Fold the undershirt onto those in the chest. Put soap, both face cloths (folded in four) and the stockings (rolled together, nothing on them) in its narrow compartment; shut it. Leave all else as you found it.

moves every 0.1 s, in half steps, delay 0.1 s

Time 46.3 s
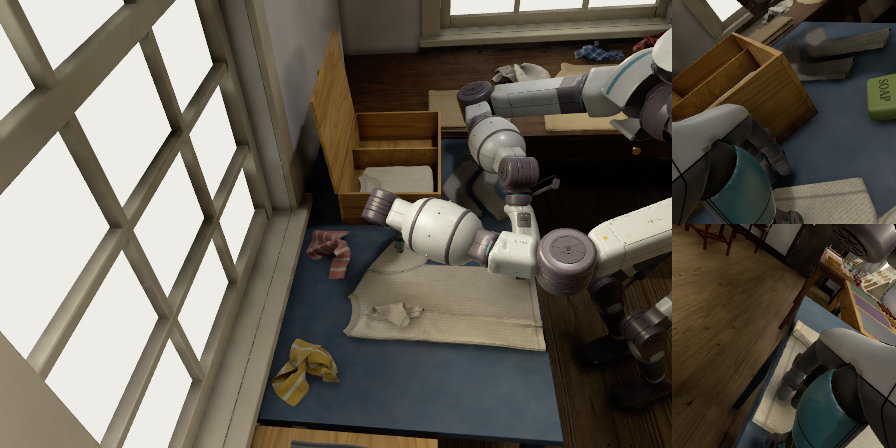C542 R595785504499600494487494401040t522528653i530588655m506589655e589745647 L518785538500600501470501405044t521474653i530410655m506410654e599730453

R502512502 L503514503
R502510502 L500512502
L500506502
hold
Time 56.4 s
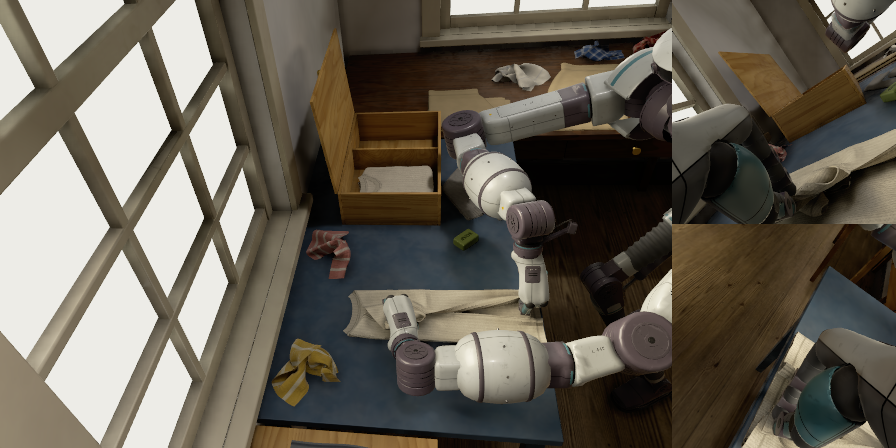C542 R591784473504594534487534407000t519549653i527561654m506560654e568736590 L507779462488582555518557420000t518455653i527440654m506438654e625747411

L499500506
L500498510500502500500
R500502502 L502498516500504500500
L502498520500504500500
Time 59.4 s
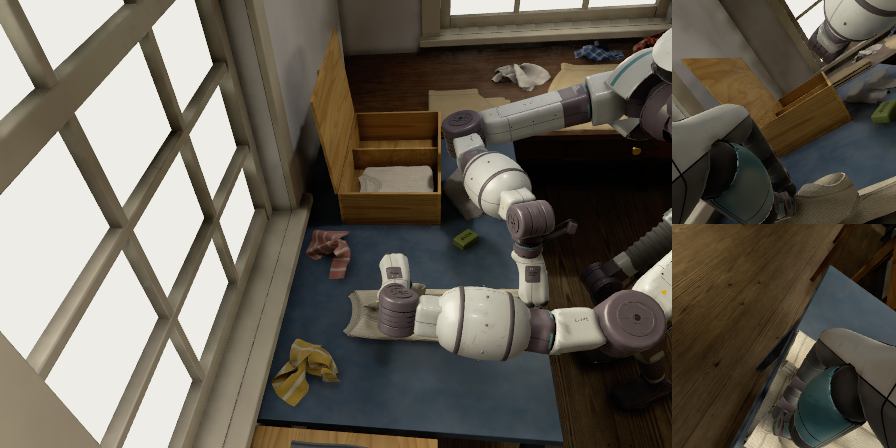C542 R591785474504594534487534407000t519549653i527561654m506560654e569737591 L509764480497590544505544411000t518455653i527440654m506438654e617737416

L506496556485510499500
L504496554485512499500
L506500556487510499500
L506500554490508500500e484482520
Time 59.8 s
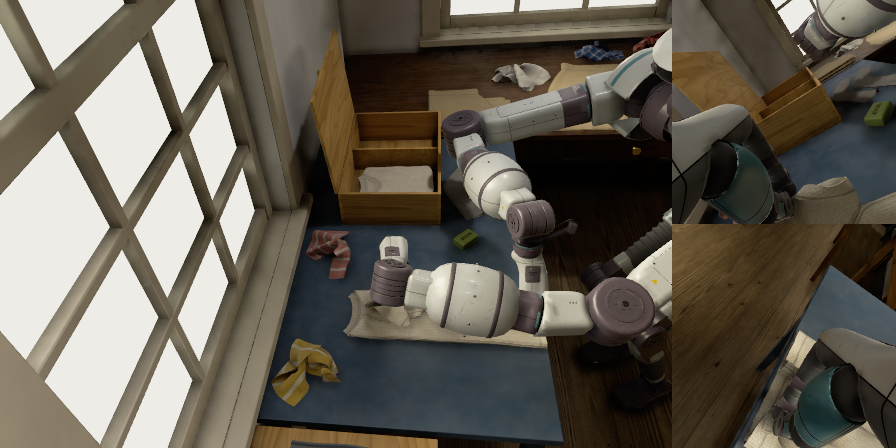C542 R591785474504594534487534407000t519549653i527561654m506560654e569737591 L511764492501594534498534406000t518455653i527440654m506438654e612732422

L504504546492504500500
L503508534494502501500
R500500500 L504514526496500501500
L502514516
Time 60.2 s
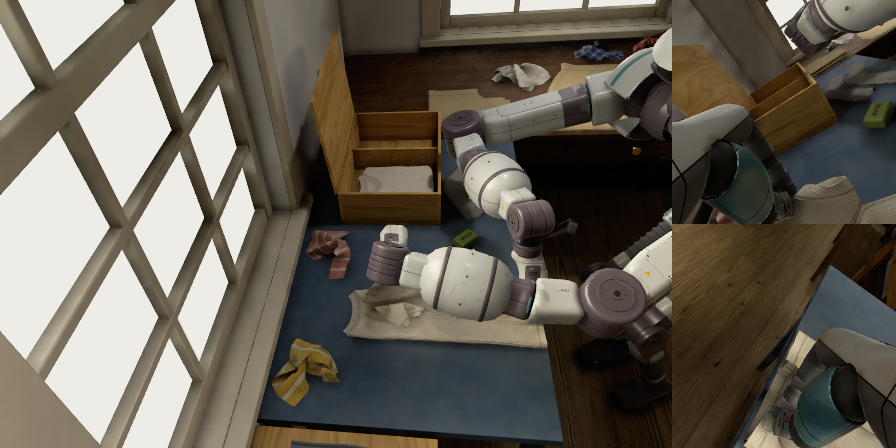C542 R591784474504594534487534407000t519549653i527561654m506560654e569736591 L512765499501595530496530405000t518455653i527440654m506438654e611731424

L500508508
hold
hold
hold
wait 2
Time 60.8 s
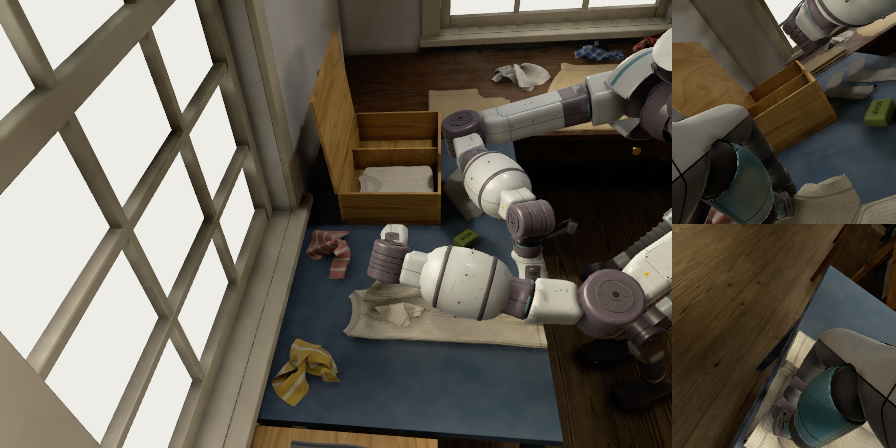C542 R591784474504594534487534407000t519549653i527561654m506560654e569736591 L512766501501596530496530405000t518455653i527440654m506438654e611732424

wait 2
L500500492502498500500
L498502482504498499500
L497502470506496501500
L496502464510494500500
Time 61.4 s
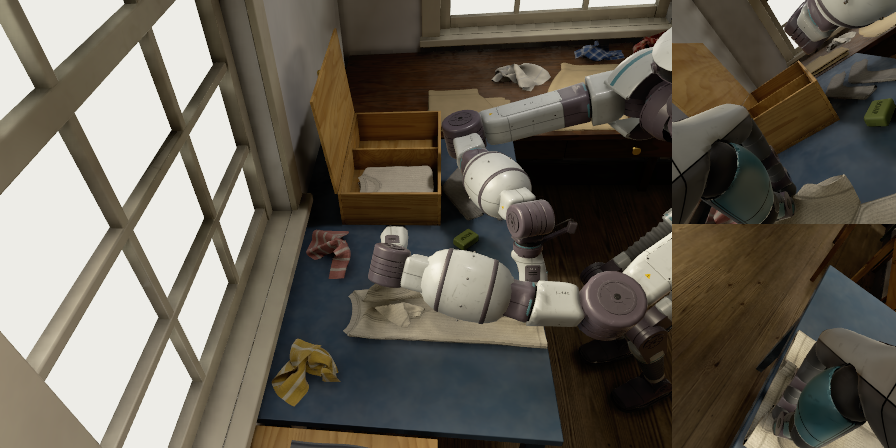C542 R591784474504594534487534407000t519549653i527561654m506560654e569736591 L512767498501595532497532405000t518455653i527440654m506438654e612733423

L496504456512490499500
L495508452512490499500
L495510452515490501500e523518472
L496512454515490501500
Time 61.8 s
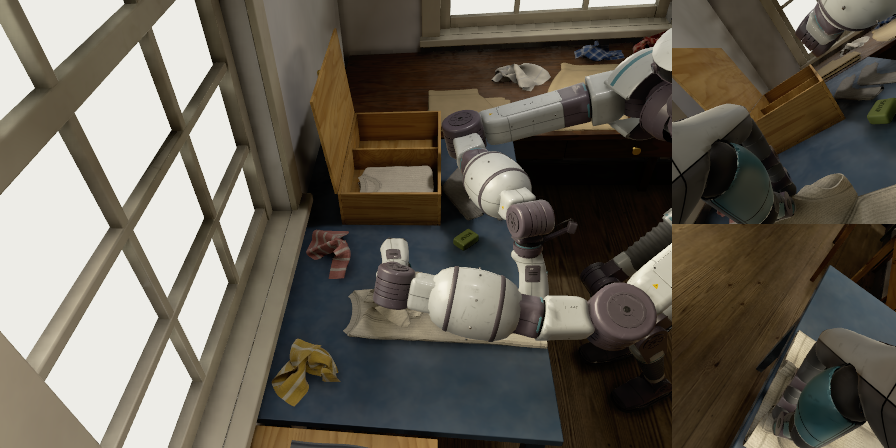C542 R591784474504594534487534407000t519549653i527561654m506560654e569736591 L511767490499592539503539408000t518455653i527440654m506438654e615736420

L496516456515490501500
L497522460515490501500
L497528460515488503500
L497532460513488503500
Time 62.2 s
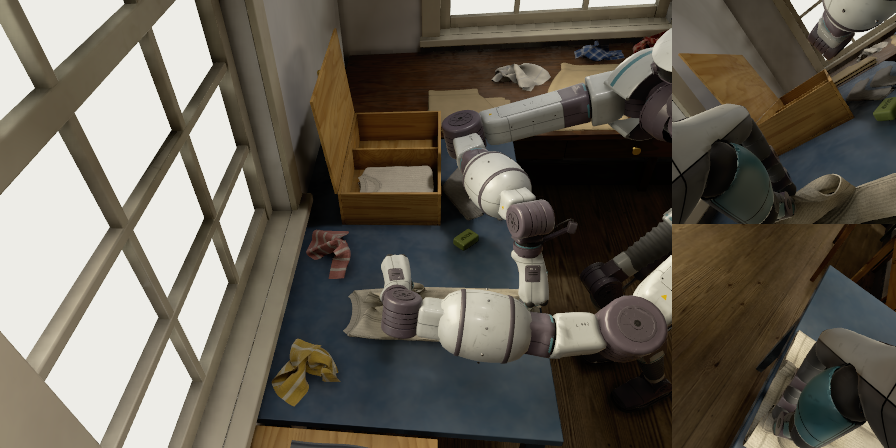C542 R591784474504594534487534407000t519549653i527561654m506560654e568737591 L510770482496588548509548413000t518455653i527440654m506438654e619741415

L496534462511490502500
L496534464511490502500
L498530472509490502500
L501530475506492501500
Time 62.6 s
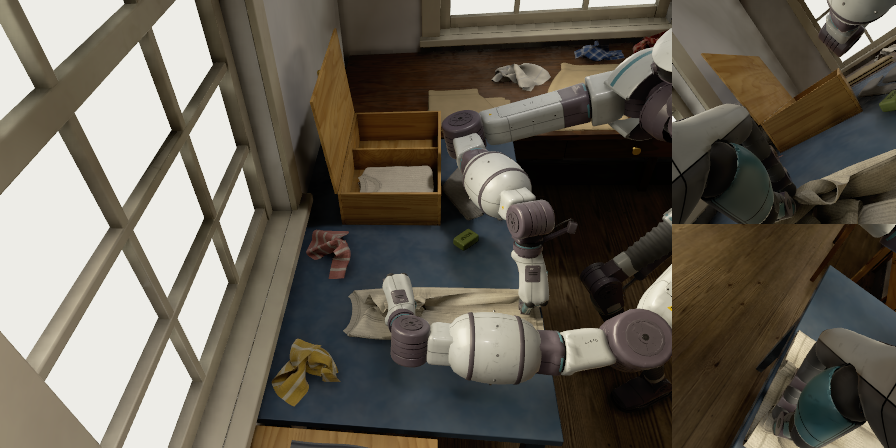C542 R591784474504594534487534407000t519549653i527561654m506560654e568737591 L509777475490583554515555418000t518455653i527440654m506439654e623747413

L498520484504494501500
L500516490502496500500e509504494
L499508496
L499502496500498500500
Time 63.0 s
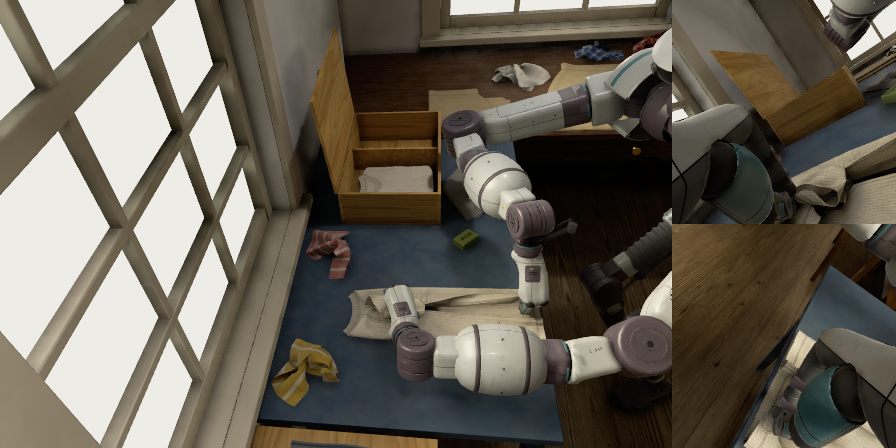C542 R591784474504594534487534407000t519549653i527561654m506560654e568737591 L508781472488582556518557420000t518455653i527440654m506439654e626751411

hold
hold
hold
L499498496
L500496490502500502500
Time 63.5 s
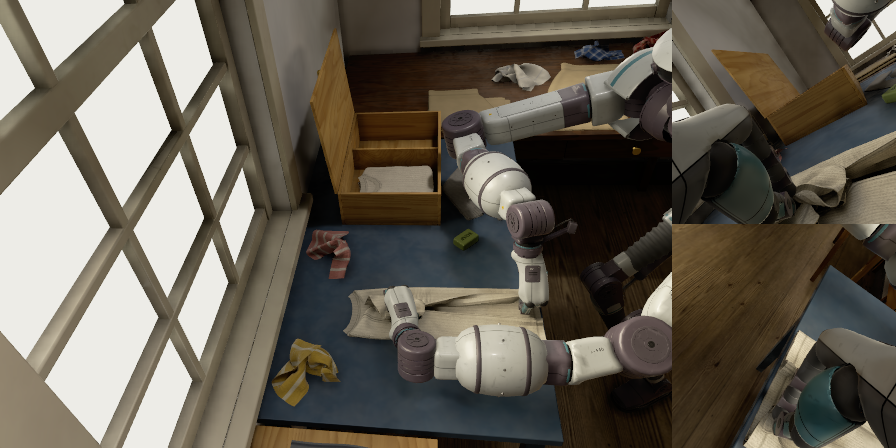C542 R591784474504594534487534407000t519549653i527561654m506560654e569737591 L508781472488582556518557420000t518455653i527440654m506439654e626751411

L498494482504500501500
L499498476506500501500
L498498472507500503500
L497502470509500502500
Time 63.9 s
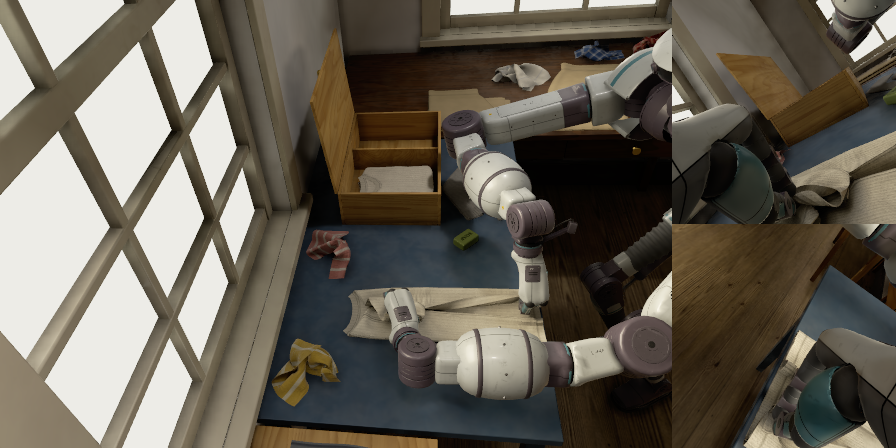C542 R591784474504594534487534407000t519549653i527561654m506560654e569737591 L508780469487580558518560422000t518455653i527440654m506439654e626751411

L496504472
L497508478504500501500
L497506484
L500506490502500500500
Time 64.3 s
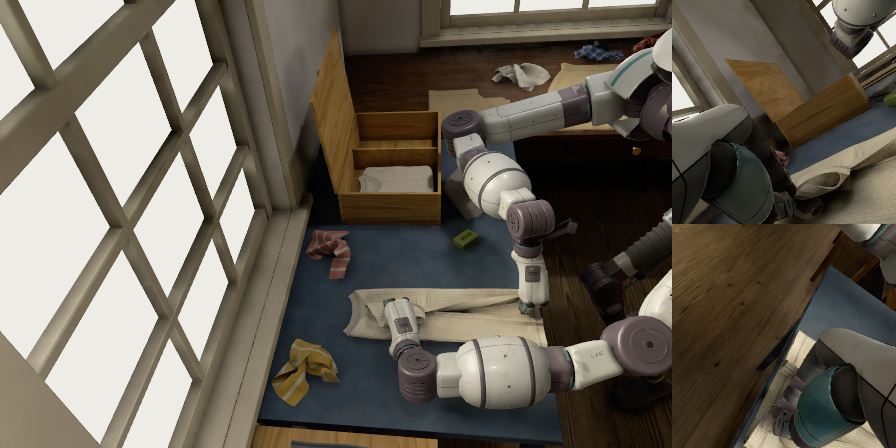C542 R591784474504594534487534407000t519549653i527561654m506560654e569737591 L507781463486577562517563424000t518455653i527440654m506439654e625752412

L499504496
hold
hold
hold
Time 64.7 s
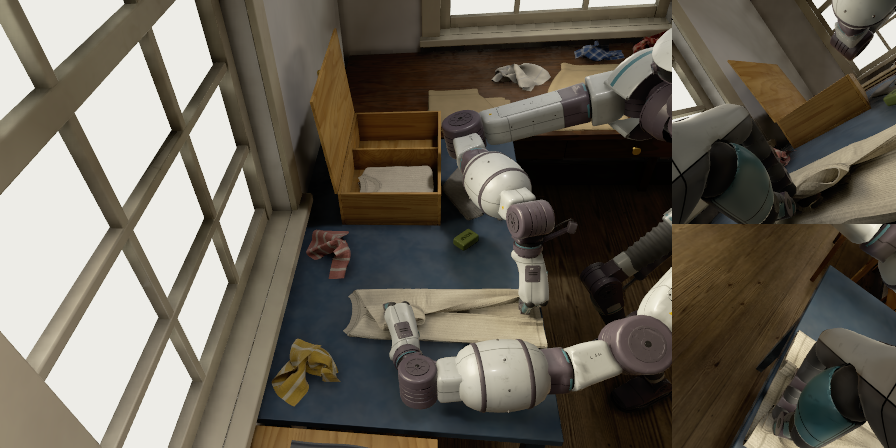C542 R591784474504594534487534407000t519549653i527561654m506560654e569737591 L507782462486577562517564425000t518455653i527440654m506439654e625752413

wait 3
Rt504524491i502485494m501495497 L500498500t506474491i502514494m500505497
R500498502t503508496i502498498m500506499 L498496502t504489496i502497500m500494499
Rt502489500i502516501m500514500 L499494504t503506499i502485502m500488500
R501496504t502485500i501521500m500520501 L499496504t502512500i500479502m500482502
Rt502482501i501519501m500515500 L499496504t503516501i500480500m500485501
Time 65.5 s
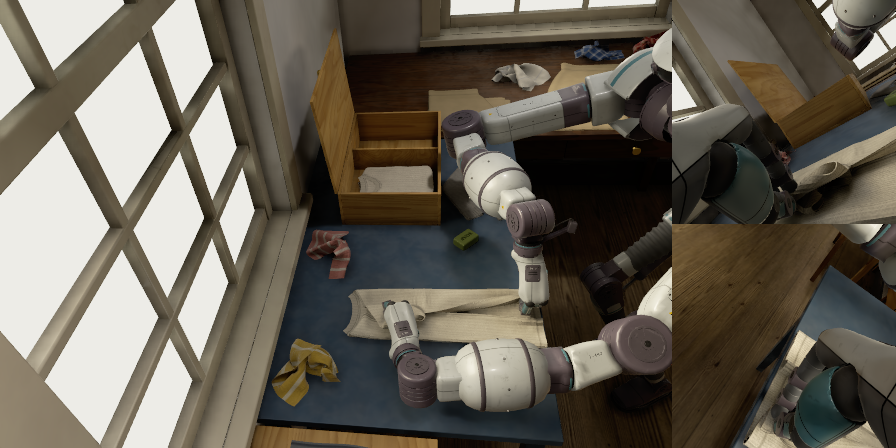C542 R591784474504594534487534407000t520549652i529564654m506565653e568736591 L507781462486577562517564425000t519453652i529435655m506434653e625752413

R499498504t500490500i501511500m500511500 L498496502t501510501m500488501
R500498502t500496500 L499494504t500503500i500495499m500494500
R501498504 L499496504
R500498502 L499496504
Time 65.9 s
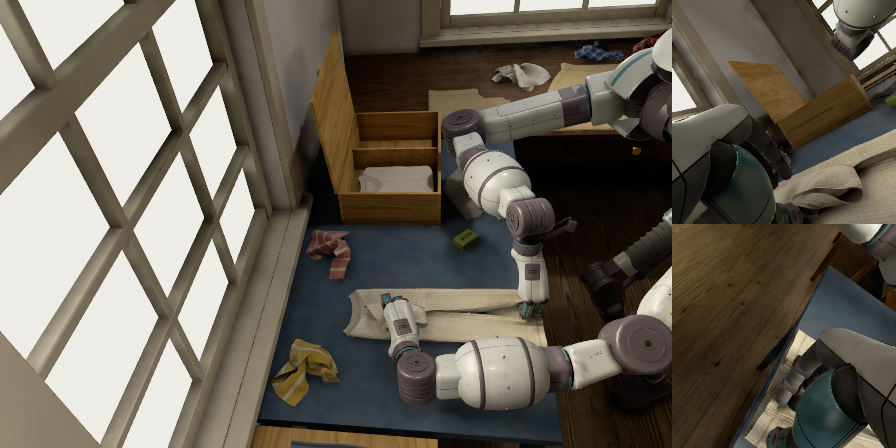C542 R591784475504594534487534407028t521533653i530582654m506582654e568736592 L507780463486577562517564425031t522468653i529416655m506417655e625751413

R499498504 L499496504
R500498502
hold
hold
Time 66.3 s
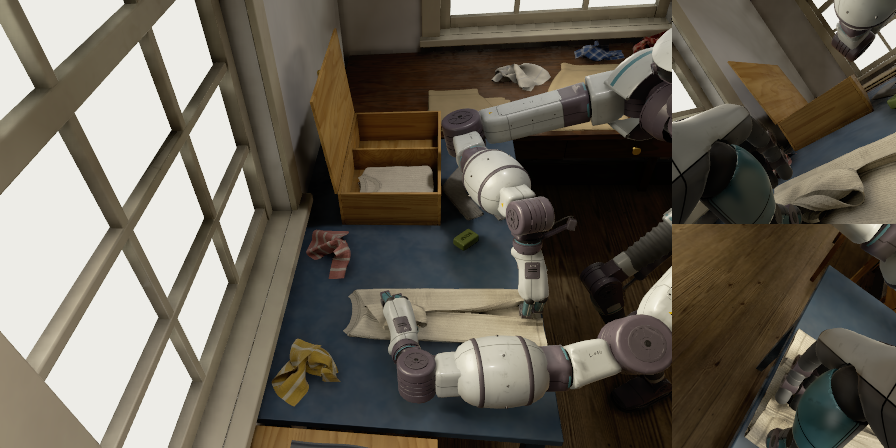C542 R591783475504594534487534407030t522532653i530583654m506583654e568736593 L507779464486577562517564425031t521467653i529416655m506417655e625751413

hold
R500494500t500497500i500504500m500504500 L499486496496500499500t500503500i500497500m500497500e498482492
R500488500498500500500t500493500i500507500m500507500 L501470494489500498500t500507500i500493500m500493500e498468482
R500480502494500501500t500490500i500510500m500510500 L501448487481500496500t500510500i500491500m500490500
R501478504492500500500i500507500 L511444483476500493500m500493500
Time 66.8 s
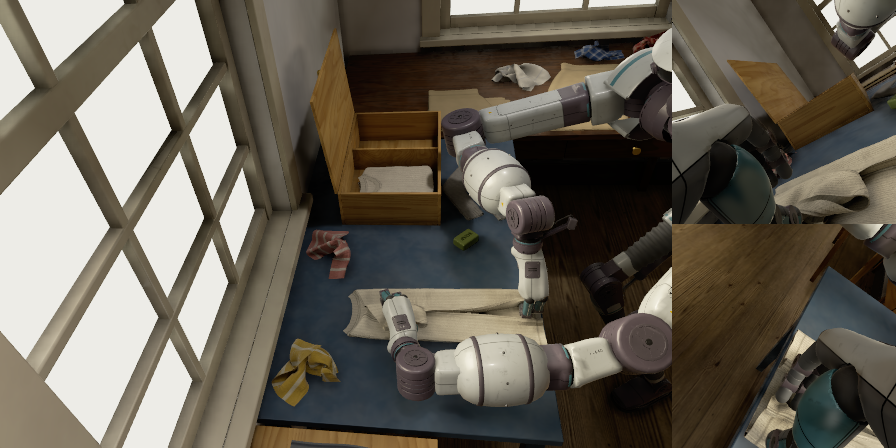C542 R591782475504594533487533407038t521529653i530588654m506588654e568735593 L506776463487580559517560422039t521471653i529412655m506412655e625746410

R499472506492500500500t500496500 L525444474470502494500t500504500
R499470506490500500500 L544456466470504492500
R501474506490500502500e500490527 L563468459472508494500e538456442
R501482506488500503500 L577476458476510495500e548464440
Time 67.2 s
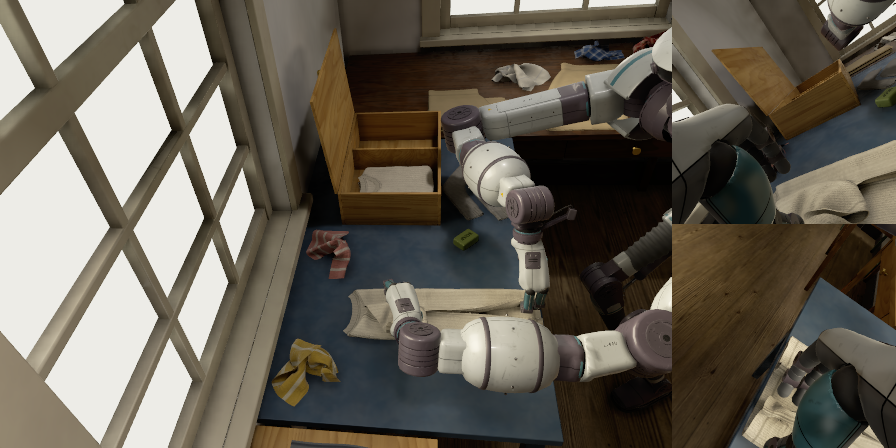C542 R591776476504596526487527404050t521523653i530593654m506593654e569734598 L513766457491591541519542411050t521477653i529407655m506407655e629736401

R501486506488500501500 L586484463481512496500e556474440
R500488510488500501500 L589486466485512495500e560482446
R500492510490500500500 L590490472487514497500e561486450
R502492510490502502500 L590492474487514497500e561486452
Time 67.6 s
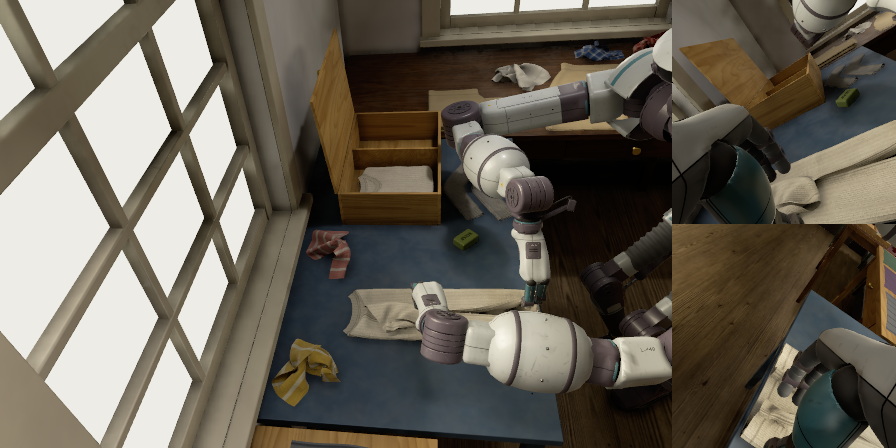C542 R591774477503598519487520403050t521523653i530593654m506594654e569735602 L528764449495595530513531406050t521477653i529407655m506407655e638732391

R502494510488502501500 L594494479487514497500e565486453
R503494512488502501500 L597496483487512497500
R501494514488500501500 L595498487487512499500
R503494514490500502500 L596506489487512497500
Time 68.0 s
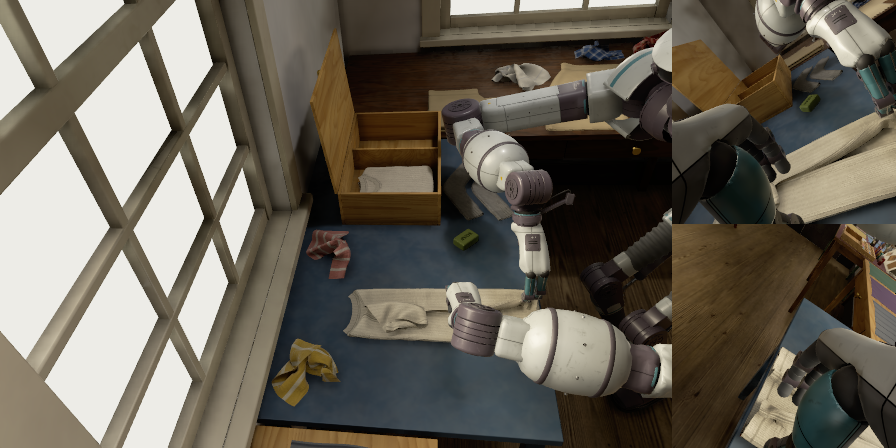C542 R592772479502599512486512402050t521523653i530593654m506594654e571736609 L546762444498598521505521402050t521477653i529407655m506407655e652730381

R503496514490502502500 L596512491489512496500e568490464
R503498514488502501500 L595518493489510498500
R503498516488502501500 L595522493489510498500
R502496518488502503500 L593524496491510498500
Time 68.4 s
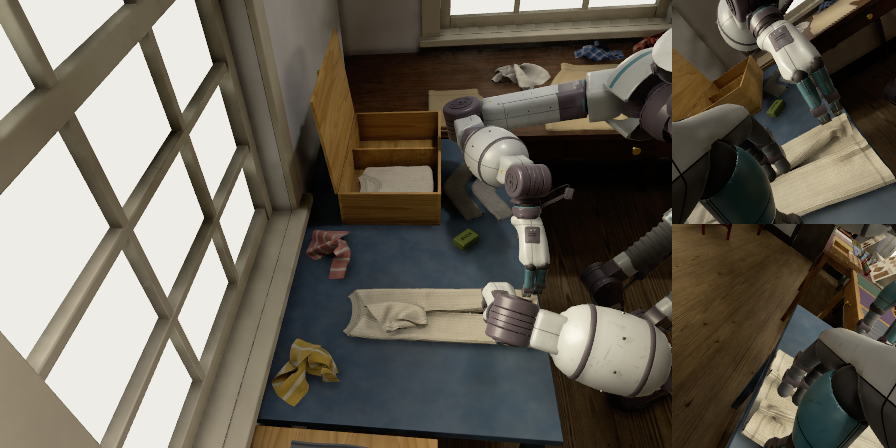C542 R592772481501600504485504401050t521523653i530593654m506594654e573739615 L566764441500599512498512401050t521477653i529407655m506407655e666728374

R503498516490502502500 L581524496494510499500
R501500512492502500500 L567522495496508499500e551494482
R502500508 L549518497498506498500
R499500506496502501500 L534512498498504498500
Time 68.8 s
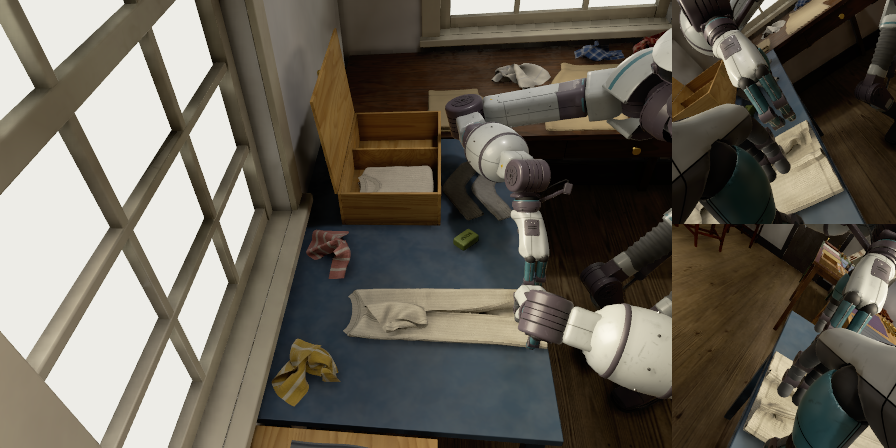C542 R593771484500600496484496401050t521523653i530593654m506594654e576741623 L584770440500600506492506401050t521477653i529407655m506407655e680727368

R501502504 L518508500
hold
hold
hold
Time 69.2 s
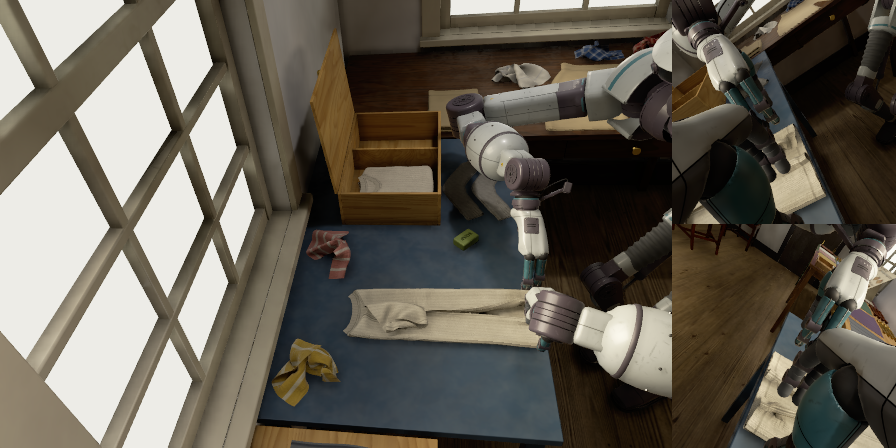C542 R593771485499600495483495402050t521523653i530593654m506594654e577742624 L587771440500600505490505401050t521477653i529407655m506407655e682727368

R500500500500504500500t500505500i500497500m500497500 L500502500500496500500t500495500i500504500m500504500
R500500498500510500500i500495500m500496500 L500500502500490500500t500496500i500502500m500501500
R500500498500516500500m500496500 L501500504500482500500t501488499i500507499m500504499
R501500496500522500500t500502500i500499500m501500500 L501500504500478500500t500498500i500502500m500502500
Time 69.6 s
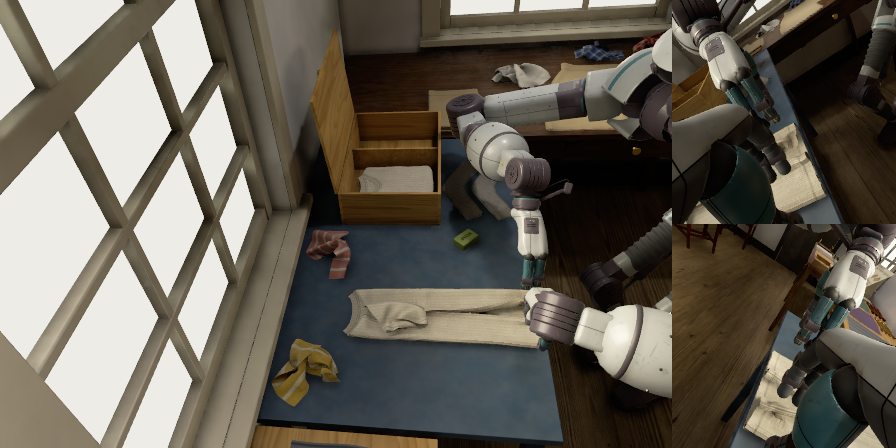C542 R593771485499600495480495402044t521526653i530591654m506591654e577742624 L587771440500600505493505400045t521474653i529410655m506409655e683727368

R501502496500526500500t500508499i500496500m500498500 L501502506500474500500t500495499i500504499
R501502494500528500500t500499500i500499500m500500501 L501504506500472500500t500503500i500499500
R499502496502530502500t500504500i500497500m500498500e493504479 L502504508502470500500
R501504496502530502500t500496500i500501500m500499500 L502504508502470502500
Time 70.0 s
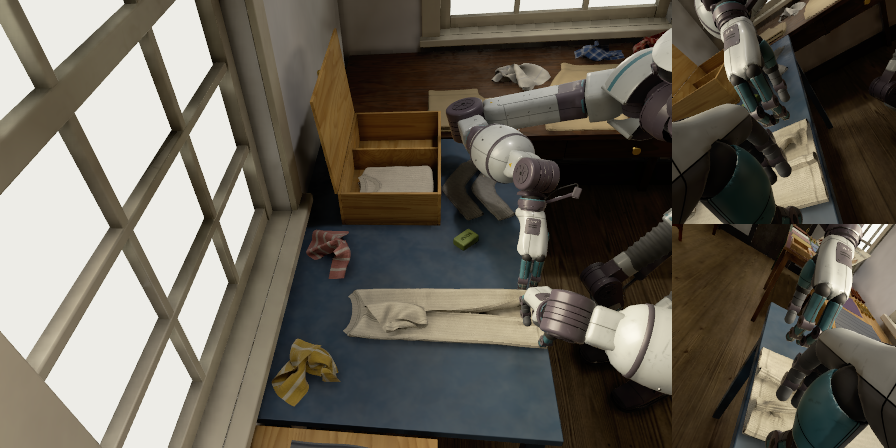C542 R593771484499600495461495408037t522530653i530587654m506589655e576744620 L587772441500600505513505401038t522470653i529413654m506411655e689726366

R501504496500530502500t500498500 L501504506500470502500
R501506494500530500500i500502500 L501506506500470502500
R499506494500530500500 L502506508500470500500
R499508496502530500500 L502506508500470500500e529486494
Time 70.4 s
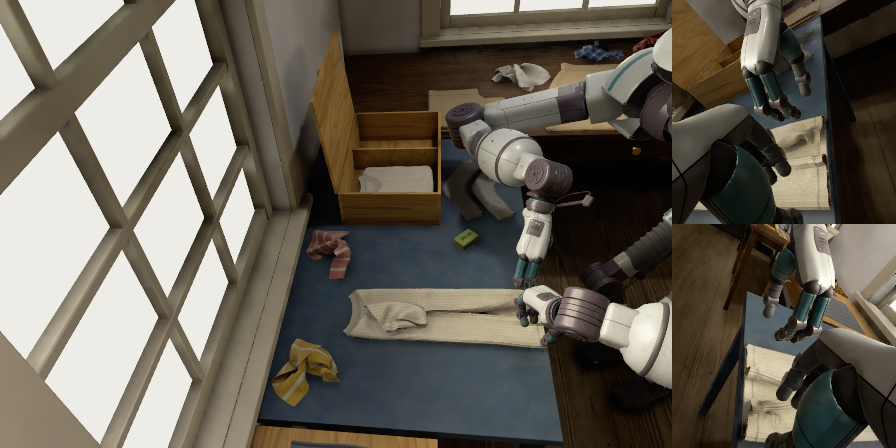C542 R593772483497600495443494418039t521528653i530588654m506588654e575747614 L587772443499600505534505406040t522472653i529412654m506411655e695725365

R501506496502530502500 L502508508500470502500
R501506496502530502500e493506461 L502506508500470502500
R501508494500530502500 L504508507500470502500
R499508494500530502500 L502508508500470502500
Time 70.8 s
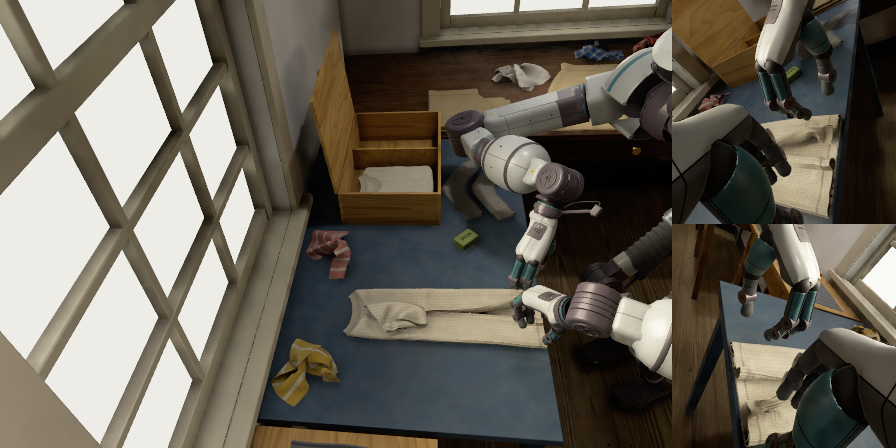C542 R593774482497600496429495430040t521528653i530588654m506588654e575749609 L588774444498600504551505414040t522472653i529412654m506411655e698723364

R501510496500530502500 L502512508500470500500
R501512496502530502500e497510458 L502514508500470500500
R501516496502530502500e499512457 L502516510500470502500
R501516494500530502500e501516457 L502518510500470502500
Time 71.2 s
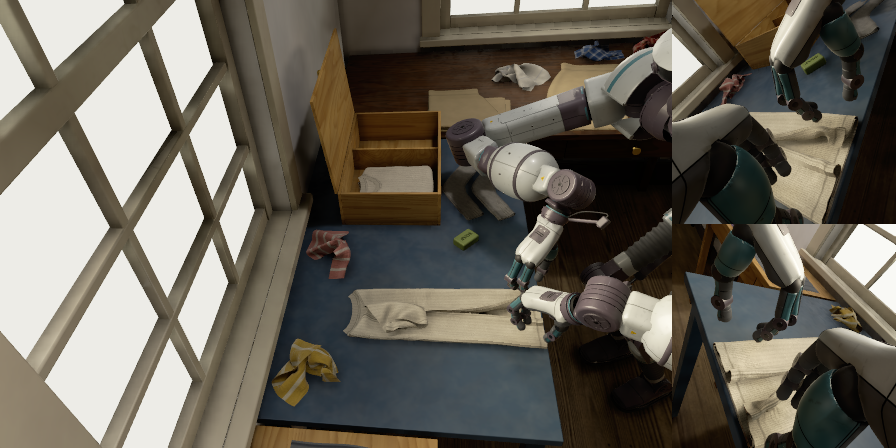C542 R592775481496600497415494447040t521528653i530588654m506588654e574751601 L588776446497600504568505427040t522472653i529412654m506411655e702723364

R503520495500530502500e501518459 L504522509500470502500
R503522495500528502500e497500460 L504524509500470502500
R501520496500526502500e490480465 L504522507500474502500
R501516496500522502500e485466470 L501518506500478502500
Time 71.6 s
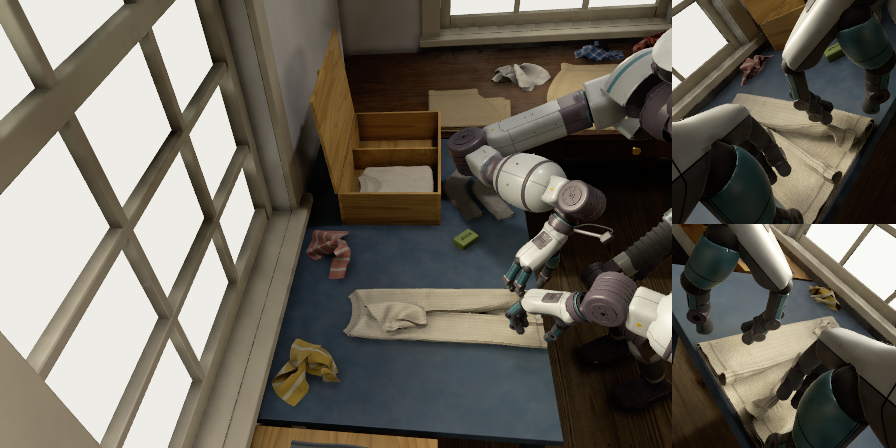C542 R593780480494600497406493468040t521528653i530588654m506588654e574752592 L589781448495600503583506445040t522472653i529412654m506411655e705724364

R502514498502516500500e487470478 L501514506500484502500
R502510498502512500500e491476479 L501510504500488502500
hold
hold
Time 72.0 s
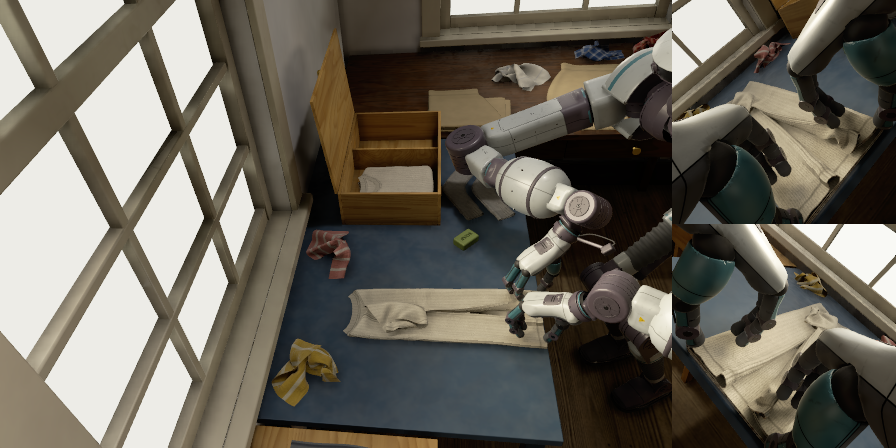C542 R593782480494600498403493478040t521528653i530588654m506588654e572748588 L589783448494600503588507453040t522472653i529412654m506411655e705725364

hold
R498504502e497490503 L500504502
R498506502e493480504 L500506500
R498510502e493476504 L502510500
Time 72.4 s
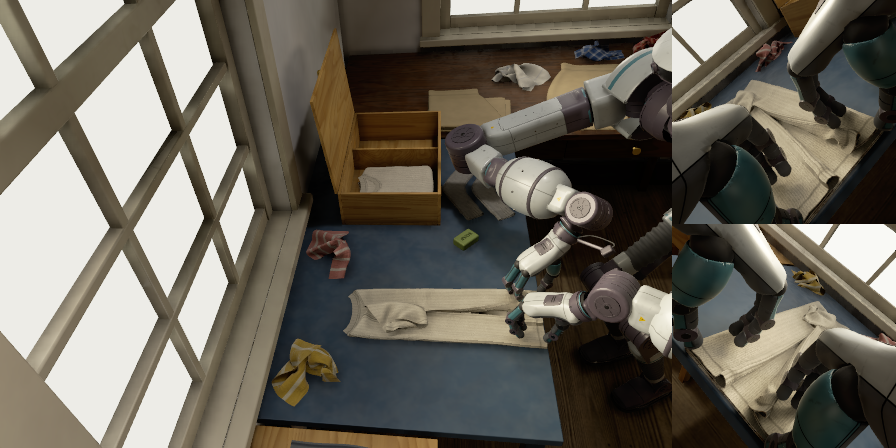C542 R593783480493600499403493478040t521528653i530588654m506588654e571747588 L589784449494600503589507454040t522472653i529412654m506411655e705725364

R498510500e493476504 L502512500
R498512502e495478503 L502514500
R498510502e495476503 L500512500
R500510502e494476501 L500508500
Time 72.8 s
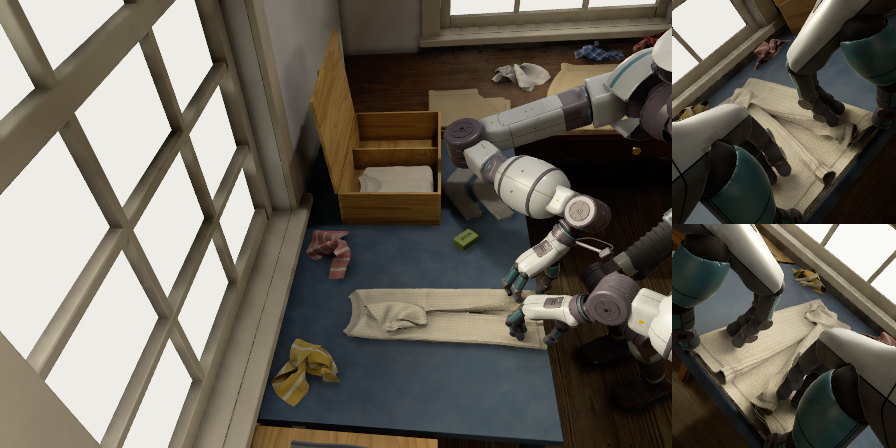C542 R592785480493600499403493478040t521528653i530588654m506588654e570742589 L589786449494600503588507454040t522472653i529412654m506411655e706725364

R500506500e494476499 L500506500
R500504500e496484499
Lt500501501
hold
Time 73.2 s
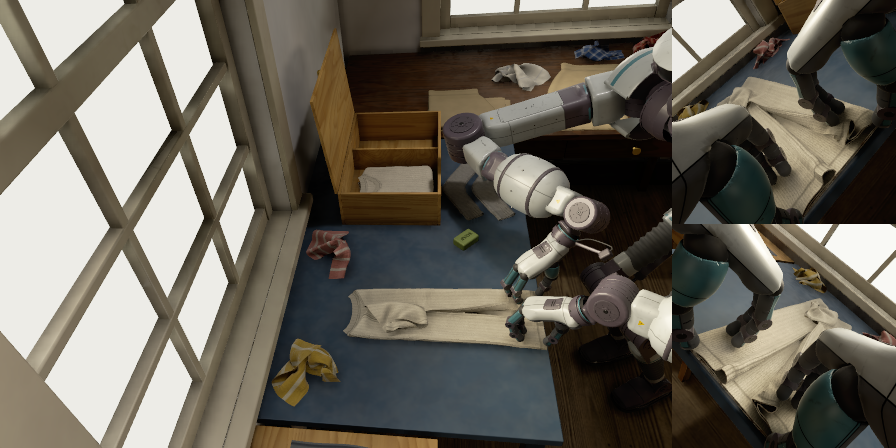C542 R592786480493600499403493478039t521528653i530588654m506588654e569738589 L589787449494600503588507454040t522472653i529412654m506411655e706726364

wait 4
R500504500 L500504500t499501500
R500506500 L500506500
hold
hold
